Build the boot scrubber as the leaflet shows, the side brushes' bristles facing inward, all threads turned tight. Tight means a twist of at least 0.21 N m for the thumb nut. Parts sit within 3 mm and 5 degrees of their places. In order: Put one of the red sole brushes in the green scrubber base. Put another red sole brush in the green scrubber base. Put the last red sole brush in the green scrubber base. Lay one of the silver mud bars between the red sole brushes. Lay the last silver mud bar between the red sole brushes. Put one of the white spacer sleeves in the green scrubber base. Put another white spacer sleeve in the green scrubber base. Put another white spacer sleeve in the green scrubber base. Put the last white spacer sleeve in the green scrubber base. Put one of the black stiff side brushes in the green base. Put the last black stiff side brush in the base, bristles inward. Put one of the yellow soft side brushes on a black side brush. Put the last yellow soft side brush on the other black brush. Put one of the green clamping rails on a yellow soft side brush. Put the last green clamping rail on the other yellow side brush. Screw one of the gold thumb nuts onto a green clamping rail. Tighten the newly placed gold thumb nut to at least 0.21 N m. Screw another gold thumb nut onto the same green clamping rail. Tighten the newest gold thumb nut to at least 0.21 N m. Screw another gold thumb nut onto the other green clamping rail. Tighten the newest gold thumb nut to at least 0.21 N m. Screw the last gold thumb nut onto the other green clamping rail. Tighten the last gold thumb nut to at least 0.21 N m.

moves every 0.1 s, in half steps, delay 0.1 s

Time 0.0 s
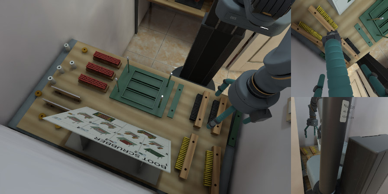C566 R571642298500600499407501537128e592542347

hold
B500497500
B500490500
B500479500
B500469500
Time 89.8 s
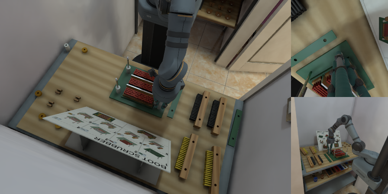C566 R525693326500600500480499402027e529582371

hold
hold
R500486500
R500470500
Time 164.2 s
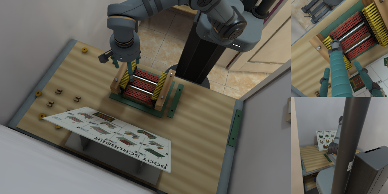C566 R490668355503600507598499480081e541584372

R524498492497462498500
R523498493498462499500
R523498493499464497500
R525498495498464496500
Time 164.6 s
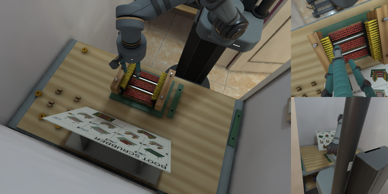C566 R496667353502600507599497512049e545581372

R523498493498464496500
R523498493499464497500
R524498492498462499500
R524498492497462498500
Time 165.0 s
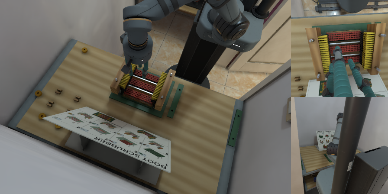C566 R501667352502600506591496541049e550578372

R525496495498464496500
R525498495499464497500
R524498492498464499500
R524498492498464499500
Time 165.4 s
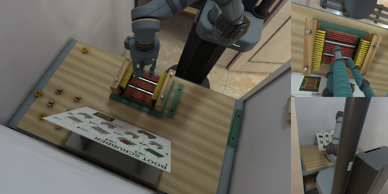C566 R506666350501600505579496562049e554576372

R523498493499464497500
R523498493499464497500
R523498493498464496500
R526498493498464496500
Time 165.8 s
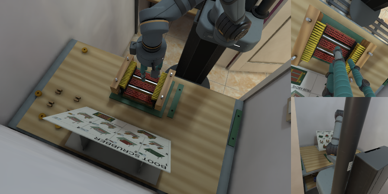C566 R511666349502600504558495581048e558574372

R523498493498464499500
R523496493498462499500
R524498492498462499500
R524498492498464499500
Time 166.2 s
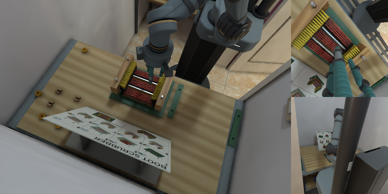C566 R516665347501600503532496595049e563571373

R523498493499464497500
R523498493499464497500
R523498493498464499500
R526498493498464499500
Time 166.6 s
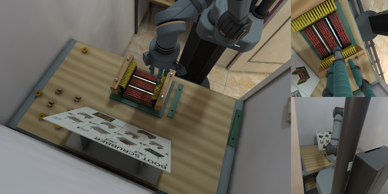C566 R522665346501600503501497600049e567570373

R526496493498464499500
R523498493499464497500
R523498493499462497500
R522498492498462499500
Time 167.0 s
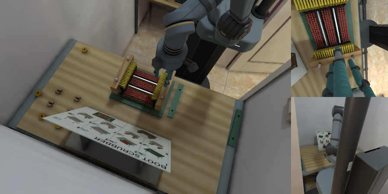C566 R527664344501600502476498597048e570568374

R523498493498464499500
R523498493498464499500
R523498493498464499500
R524498492500464500500
